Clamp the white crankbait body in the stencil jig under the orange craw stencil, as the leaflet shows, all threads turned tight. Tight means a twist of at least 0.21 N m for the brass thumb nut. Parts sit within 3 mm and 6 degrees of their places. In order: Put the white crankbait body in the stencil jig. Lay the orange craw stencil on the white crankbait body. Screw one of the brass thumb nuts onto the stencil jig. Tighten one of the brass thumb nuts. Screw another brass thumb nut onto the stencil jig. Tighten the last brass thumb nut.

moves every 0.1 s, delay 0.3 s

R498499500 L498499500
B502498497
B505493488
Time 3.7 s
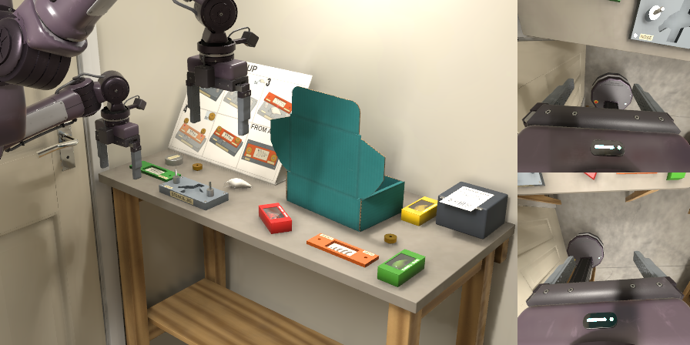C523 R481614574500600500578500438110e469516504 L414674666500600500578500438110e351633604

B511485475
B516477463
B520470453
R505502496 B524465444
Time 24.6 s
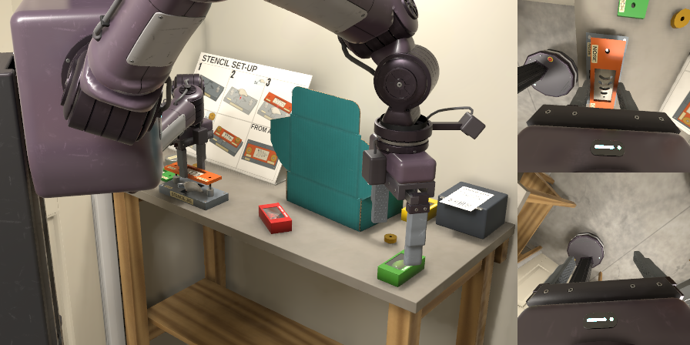C523 R545614458500600500519500402110e490516413 L458676668500600500567500575049e431638585

L499504500
L499504499
L499504499
L499504500
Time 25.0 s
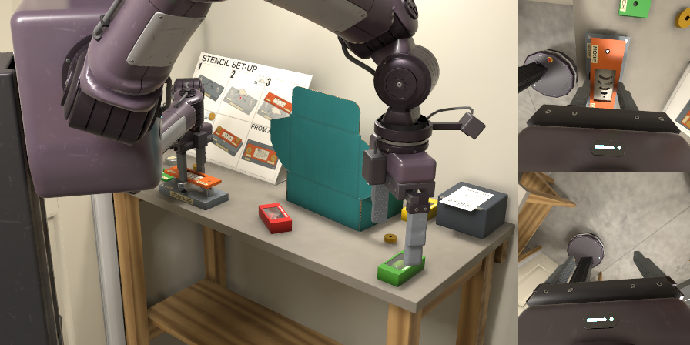C523 R545614458500600500519500402110e490516413 L458679668500600500567500575049e432638584

L499504500
L499504499
L499503499
hold
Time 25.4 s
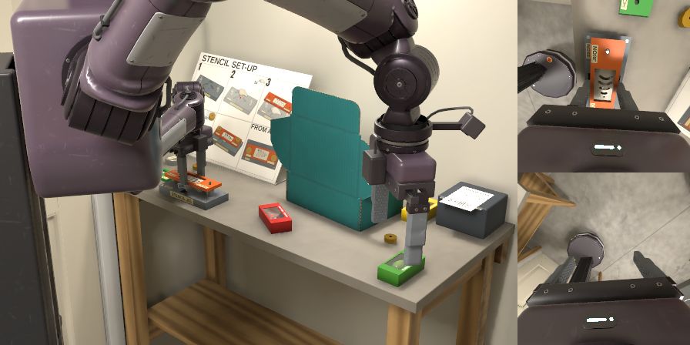C523 R545614458500600500519500402110e490516413 L458681668500600500567500575049e433638584

hold
hold
L499501499500500500510
L499501499500500500509
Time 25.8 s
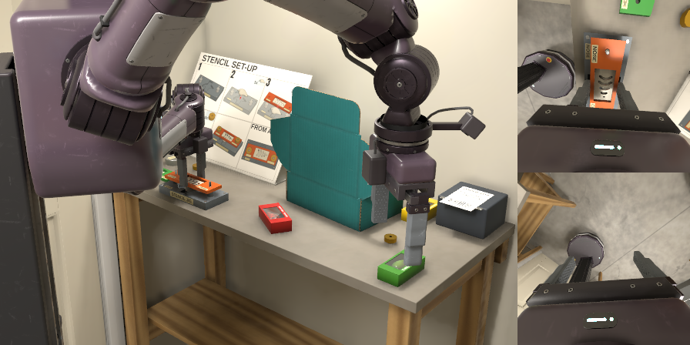C523 R545614458500600500519500402110e490516413 L458682668500600500567500575049e433638583

hold
hold
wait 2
L499497500
L499490500
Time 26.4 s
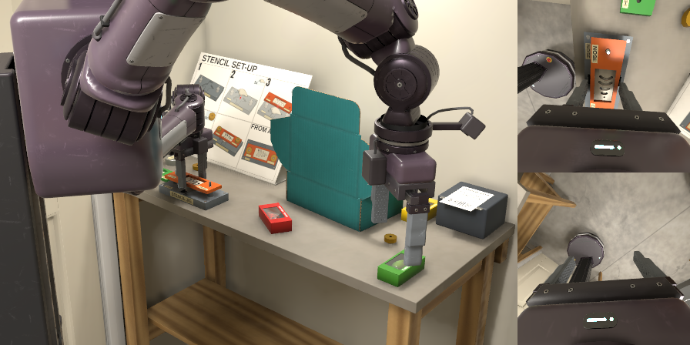C523 R545614458500600500519500402110e490516413 L458682668500600500567500575058e433639583

L499482502500498500484
L499475509500494500500
L499475520500488500500
L499484537500478500500
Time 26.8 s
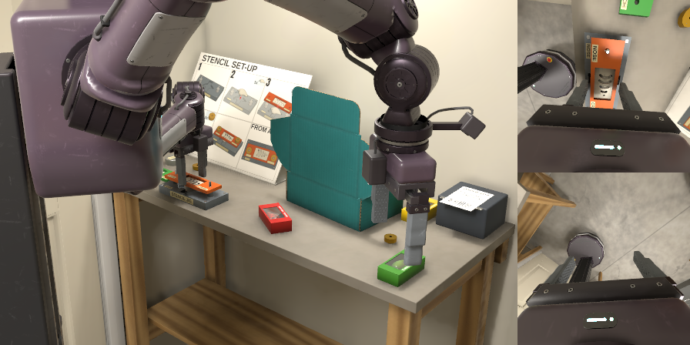C523 R545614458500600500519500402110e490516413 L458680668500600500566500575058e433638584

L499494551500470500500
L500498558500466500500
L499500559500465500500
L499502555501467500500
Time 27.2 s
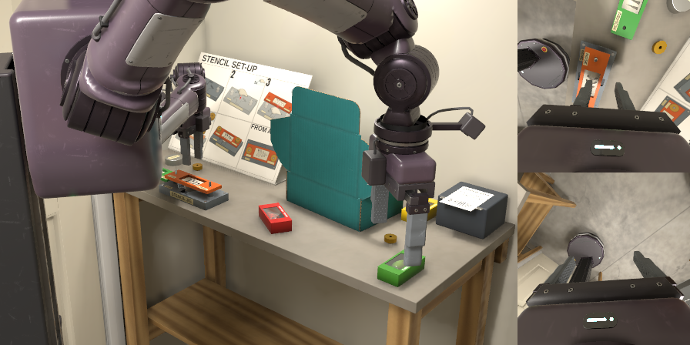C523 R544614458500600500519500402110e490516413 L458671680500600500545500589042e433635595

L498507546501472500500
L498519531501480500500
L499526517502489500500
L500524506502495500500
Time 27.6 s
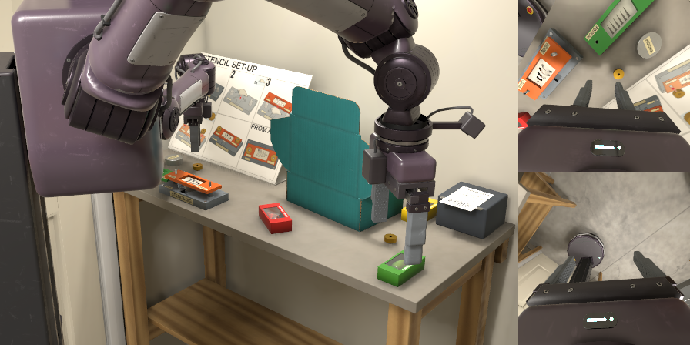C523 R545614459500600500519500402110e490516413 L457673706500600499496501600042e443622617

L500515501
L500507499
hold
L500499498
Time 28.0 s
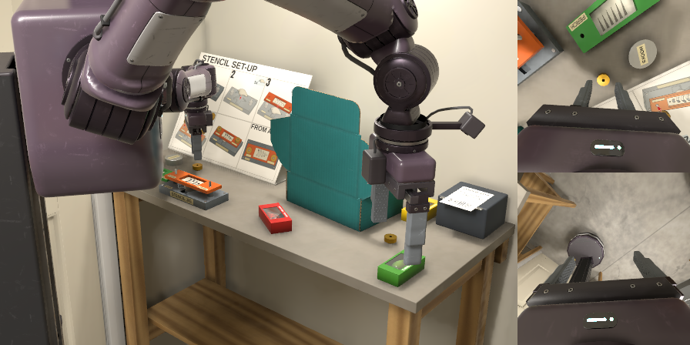C523 R545614458500600500519500402110e490516413 L457683713500600499480501598042e449611627

hold
L499502498
L499510498
L499515498500499500500
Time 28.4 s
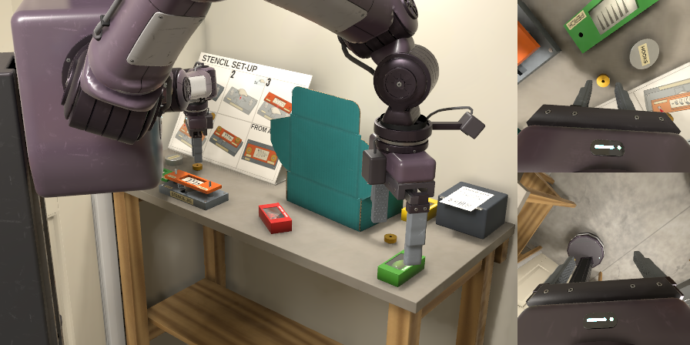C523 R545614458500600500519500402110e490516413 L457684713500600500480500598042e449610627

L498515498
L499510498500500500477
L499504499
hold
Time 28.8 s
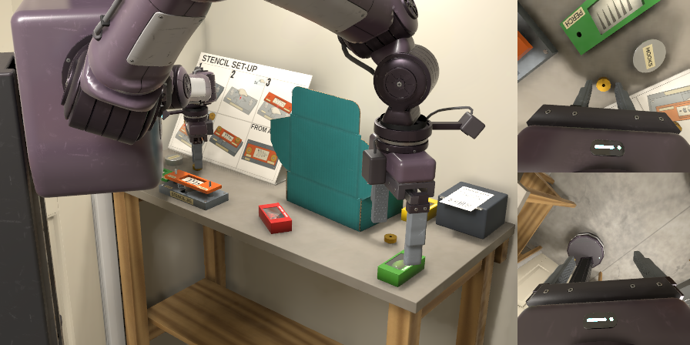C523 R545614458500600500519500402110e490516413 L457689713500600500479500598042e450609628

hold
hold
hold
hold
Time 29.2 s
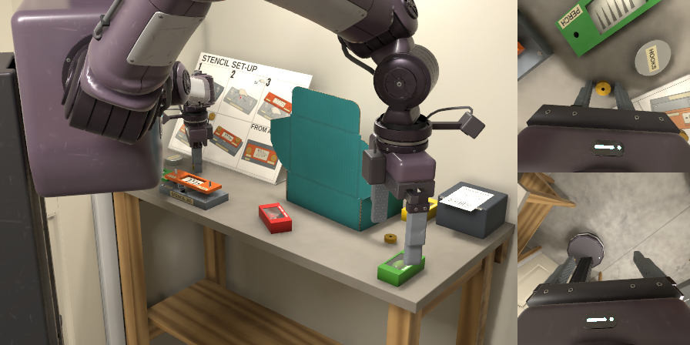C523 R544614458500600500519500402110e490516413 L457691713500600500479500598034e449608629

hold
L499496498500500499490
L500489498
L499483498500499500500
L499482498500498501500
L498484495500494500500
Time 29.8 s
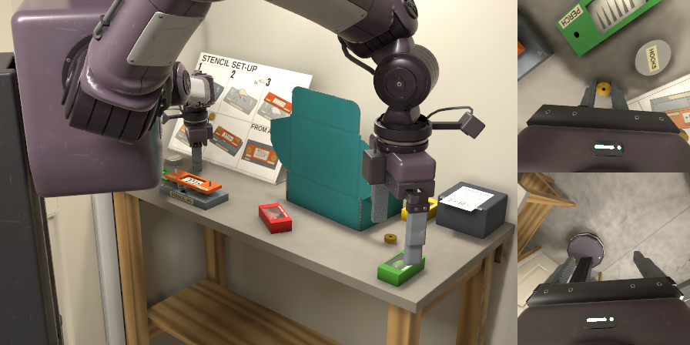C523 R545614458500600500519500402110e490516413 L457691713500600499479501598027e449608629

L496487490500485500500
L495488484500475500500e499514488
L494487478499465501500e497516486
L492486473499458501500e495514488
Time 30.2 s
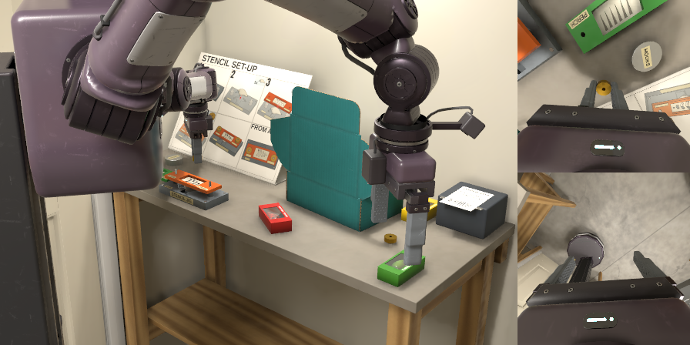C523 R545614458500600500519500402110e490516413 L457684712500600500475500597026e450611626

L491487470499455500500e490513490
L491488468500454500500e477516487
L489492463500454500500e461522479
L487496460500455500500e455522474
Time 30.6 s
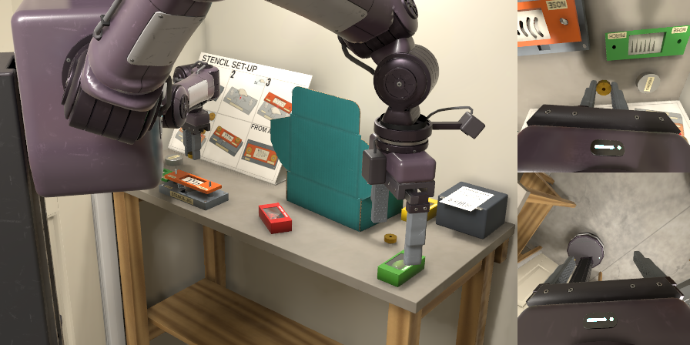C523 R545614458500600500519500402110e490516413 L454679703500600500431500572026e448618620

L485498462499459500500e460517474
L486498469499466500500e471511477
L490499480499476500500e484507484
L495500489499487500500e493504491
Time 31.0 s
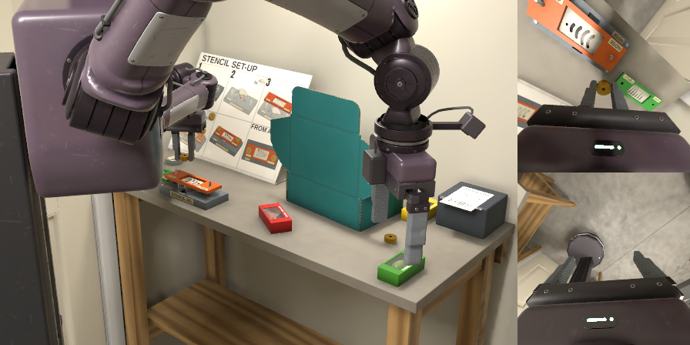C523 R545614458500600500519500402110e490516413 L450675688500600501401500511026e433627611

L497500495499494500500e498503495
hold
hold
hold
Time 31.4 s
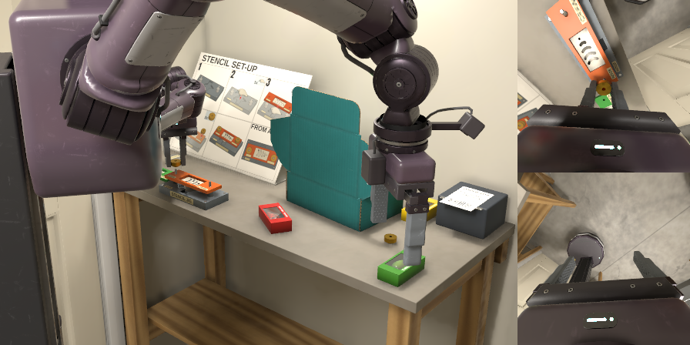C523 R544614458500600500519500402110e490516413 L446675679500600500404500474026e424631603

hold
L499499499
L499500499
L500502499
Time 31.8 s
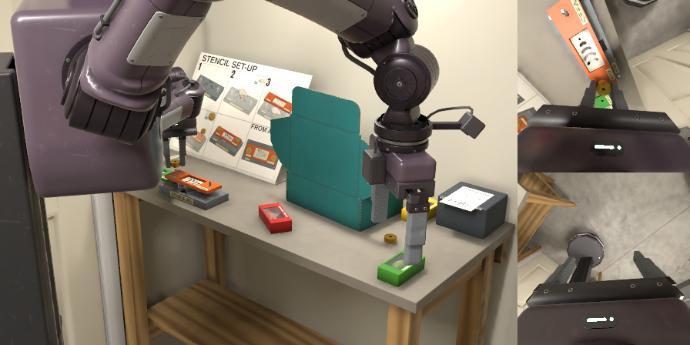C523 R544614458500600500519500402110e490516413 L446675678500600500404500472026e424631602

L500504498
L500504498
L499504499
L499504499
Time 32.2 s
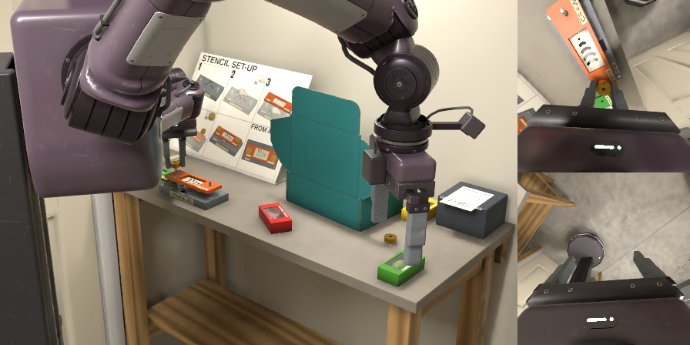C523 R545614458500600500519500402110e490516413 L446676678500600500404500472026e424632602

L499504499
L499503499
L499502499
hold
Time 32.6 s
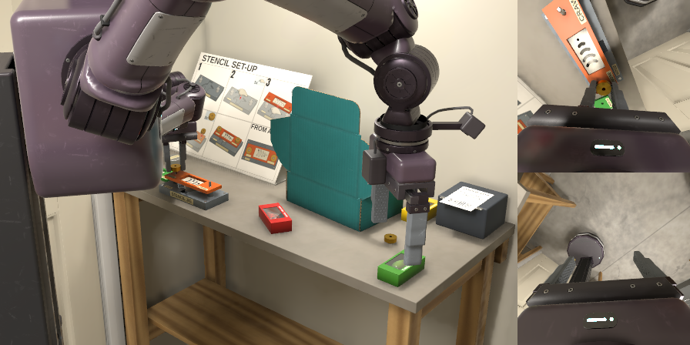C523 R545614458500600500519500402110e490516413 L446678678500600500404500472026e426632601

hold
L499499499
hold
hold
hold
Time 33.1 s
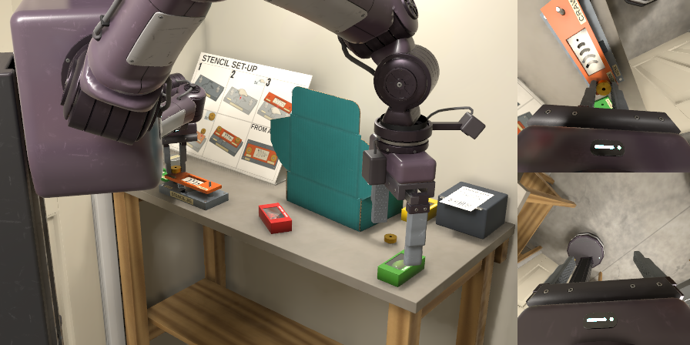C523 R545614458500600500519500402110e490516413 L446679678500600500404500472026e427632601

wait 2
L498499500501522500500
L498499500501543500500
L498499500501550500500
L499499500501551500500
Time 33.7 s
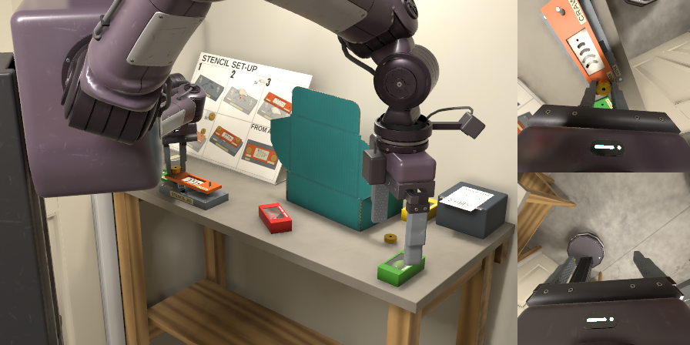C523 R545614458500600500519500402110e490516413 L446679678500600500403500476026e427632601

L499499499501551500500
L499499499500551500500
L499499499500551500500
L499499499500550500500
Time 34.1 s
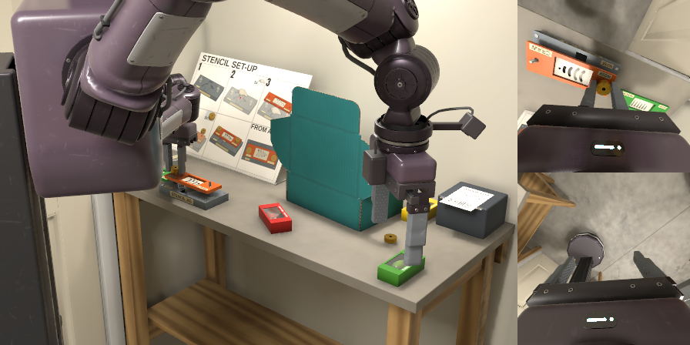C523 R545614458500600500519500402110e490516413 L446679678500600500414500550026e429635596

L499499499500550500500
L499499499500551500500
L499499499500550500500
L499499499500550499500
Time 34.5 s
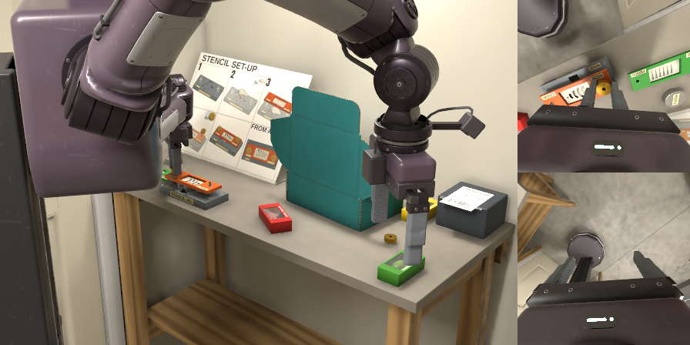C523 R545614458500600500519500402110e490516413 L446679678500600500474500597026e431636593

L499499499500550500500
L499499499500551500500
L499499499500551500500
L499499498500547500510
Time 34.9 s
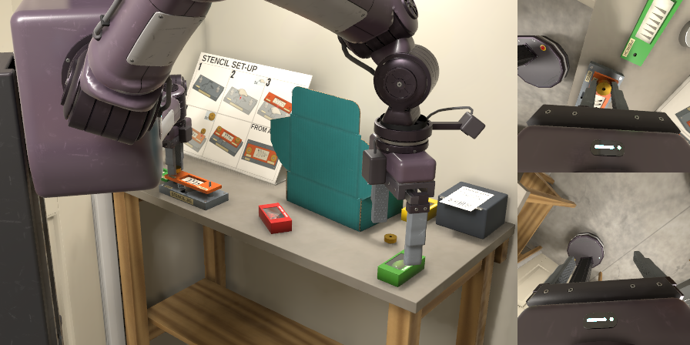C523 R545614458500600500519500402110e490516413 L446679678500600500549500587026e434637590

L499499498500529500509
L499499498500511500500
hold
hold
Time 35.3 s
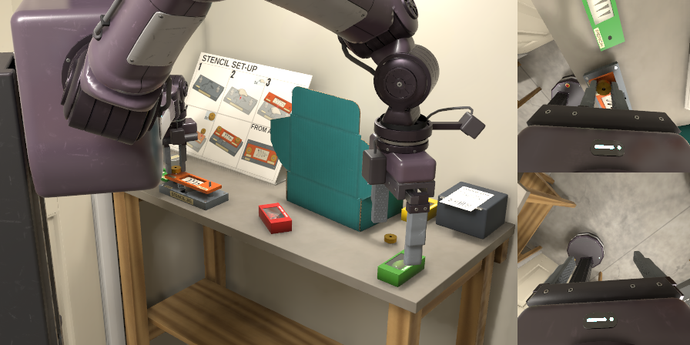C523 R545614458500600500519500402110e490516413 L446679678500600500594500533026e437637589

L499499499500500500500
hold
L499499500
hold
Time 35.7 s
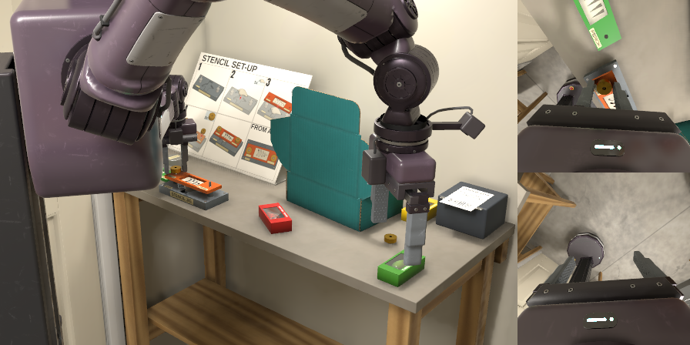C523 R544614458500600500519500402110e490516413 L446679678500600500596500528035e437637589

hold
L499499499500476500500
L499499499500451500500
L499499499500443500500
L500499500500444500500
L499499500500444500500
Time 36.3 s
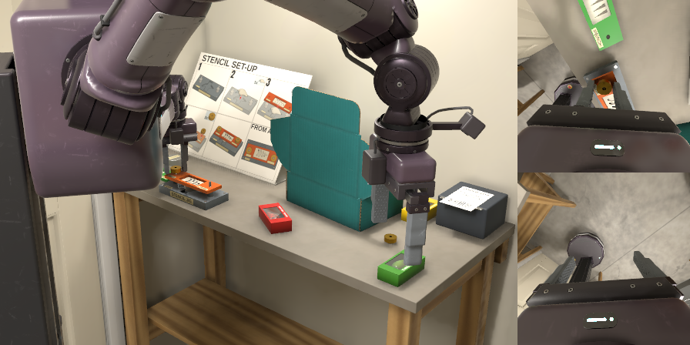C523 R545614458500600500519500402110e490516413 L446679678500600500591500542035e437637589

L499499499500443500500
L499499499501443500500
L499499500501444500500e496498505
L500500499500444500500
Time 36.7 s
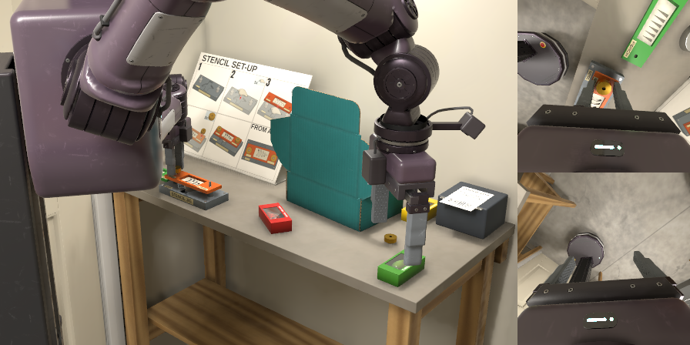C523 R545614458500600500519500402110e490516413 L446679678500600500526500597035e433637591

L500499499500444500500
L499499499500443500500
L499499499500443499500
L499499500500444500500
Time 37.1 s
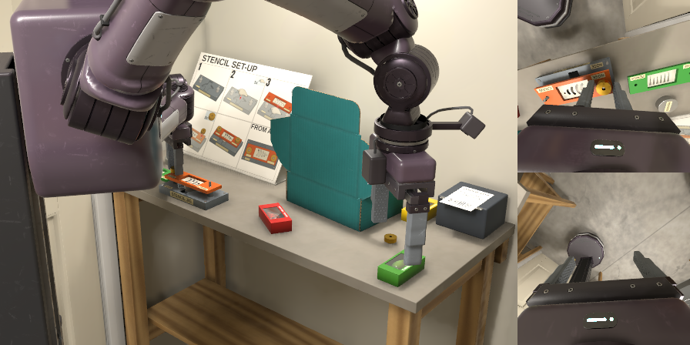C523 R545614458500600500519500402110e490516413 L446679678500600500443500582035e431636593

L499499499500447500485
L499499499500463500500
L499499499500482500500
L499499499500498500500
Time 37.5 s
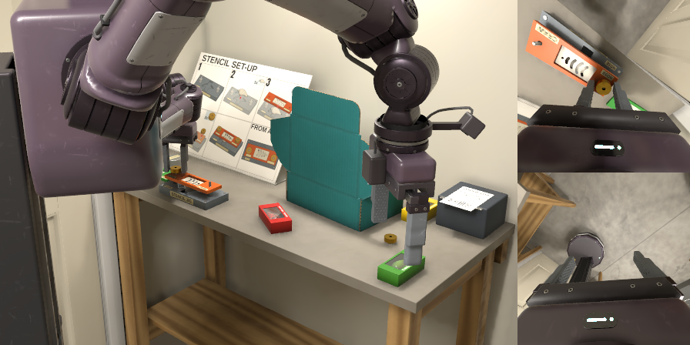C523 R545614458500600500519500402110e490516413 L446679678500600500400500509035e428633599

L500499499500510500500
L499499499500530500500
L499499499500548500500
L499499499500555500500
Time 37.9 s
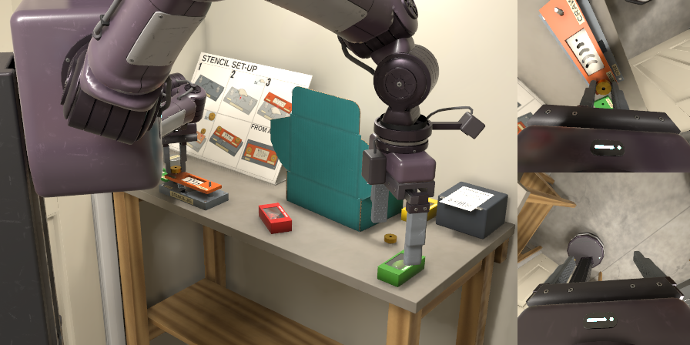C523 R545614458500600500519500402110e490516413 L446679678500600500403500475027e427632601

L499499499500557500490
L499499499500557500500
L499499499500556500500
L499499499500556500500
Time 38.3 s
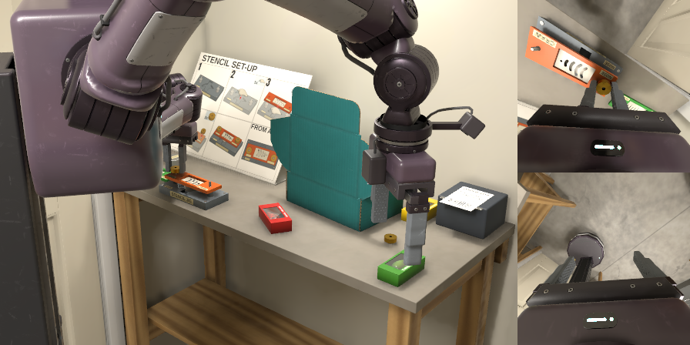C523 R544614458500600500519500402110e490516413 L446679678500600500407500536027e429634597

L499499499500556500500
L499499499500556500500
L499499499500556500500
L499499499500557500500
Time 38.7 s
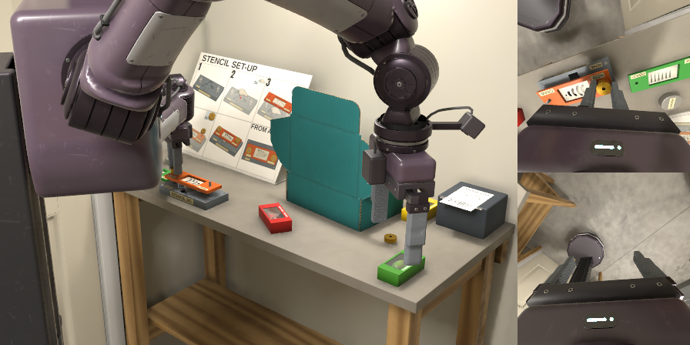C523 R545614458500600500519500402110e490516413 L446679678500600500468500595026e431636593

L499499499500556500500
L499499499500556500500
L499499498500552500510
L499499498500533500509
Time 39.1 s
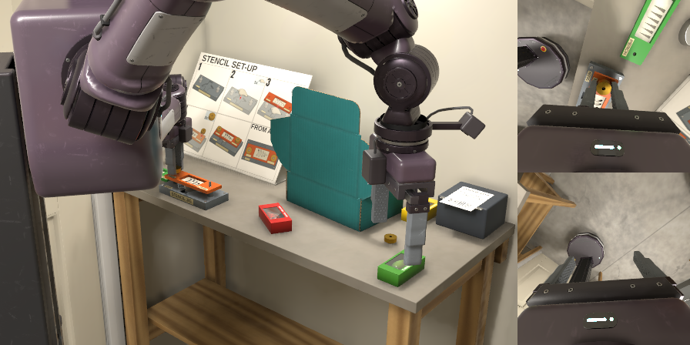C523 R545614458500600500519500402110e490516413 L446679678500600500552500585026e434637590

L499499498500513500500
hold
hold
hold
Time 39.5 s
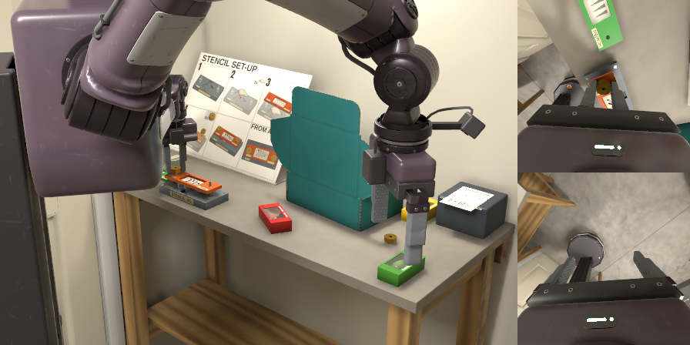C523 R545614458500600500519500402110e490516413 L446679678500600500595500531026e437637589

hold
hold
hold
L499500500500476500500
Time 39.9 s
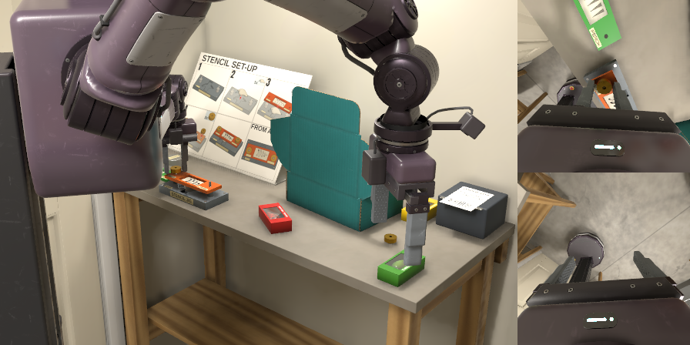C523 R545614458500600500519500402110e490516413 L446679678500600500596500528035e437637589

L499499500500452500500
L499499499500443500500
L500499499500443500500
L500499499500444500500e497499503
L499499500500444500500
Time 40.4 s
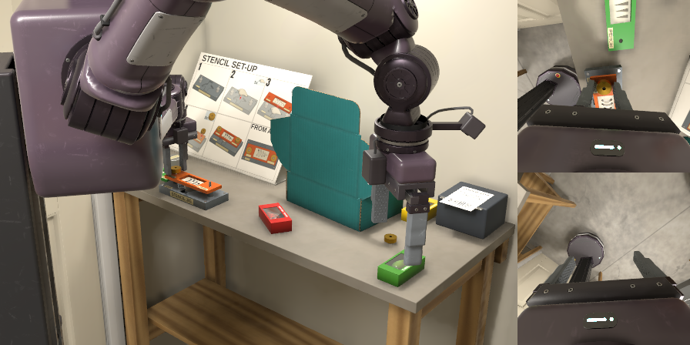C523 R545614458500600500519500402110e490516413 L446679678500600500573500569035e436637589

L499499500501443500500
L499499499501443500500
L499500499500444500500
L499500499500444500500
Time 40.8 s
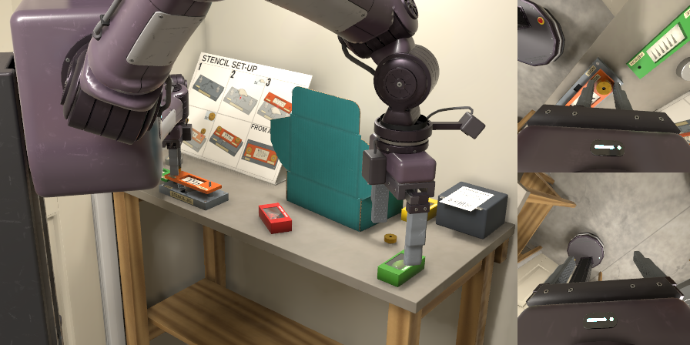C523 R545614458500600500519500402110e490516413 L446679678500600500494500600035e433636591

L499499500500443500500
L499499499500444500500
L500499500500444500500
L500499499500447500485
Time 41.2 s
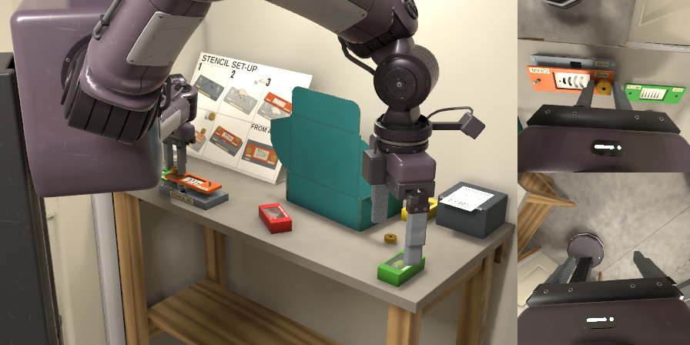C523 R545614458500600500519500402110e490516413 L446679678500600500419500559035e430635594

L499499499500463500500
L499499499500482500500
L499499499500497500500
L499499499500510500500
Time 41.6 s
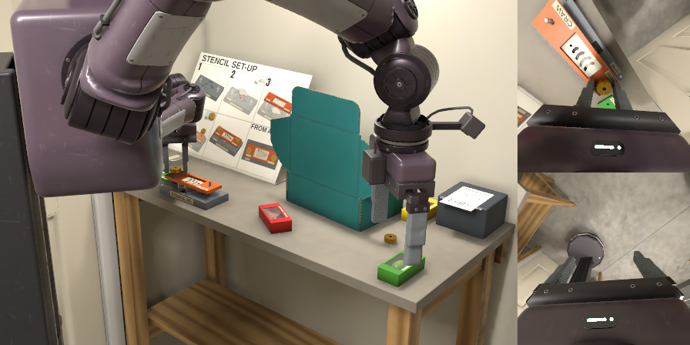C523 R545614458500600500519500402110e490516413 L447679678500600500402500482035e428633600

L499499499500531500500
L499499499500548500500
L499499499500555500490
L499499499500556500500
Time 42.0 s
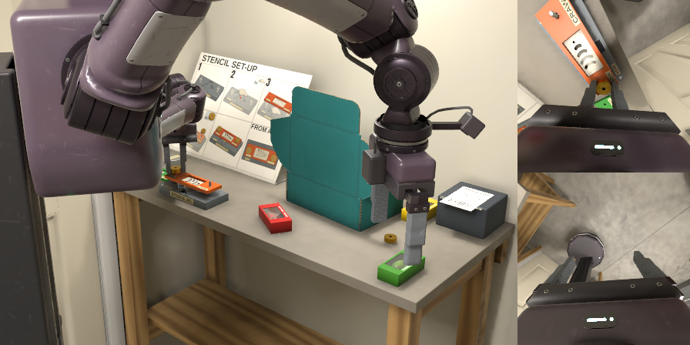C523 R545614458500600500519500402110e490516413 L446679678500600500401500486027e427632600

L500499499500557500500
L500499499500557500500
L499499499500556500500
L499499499500556500500
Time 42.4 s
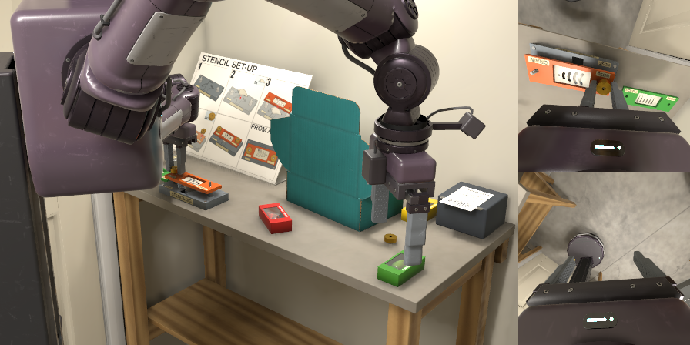C523 R545614458500600500519500402110e490516413 L446679678500600500424500565026e430635596

L499499499500556500500
L499499499500556500500
L499499499500556500500
L499499499500556500500
